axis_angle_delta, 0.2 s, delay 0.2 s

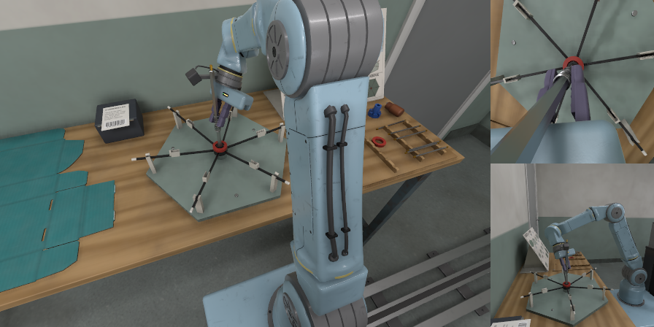R 498 74 893, -26 46 -85, 87 49 1, 17. Base. Camera 14 159 1268, 63 -22 -75, -33 -95 0

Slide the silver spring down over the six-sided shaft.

position: 0.0 -0.1 -5.3; rotation: -0.92 -0.24 -0.32 0.2; gripper: 0.0
base: 0.0 0.0 0.0
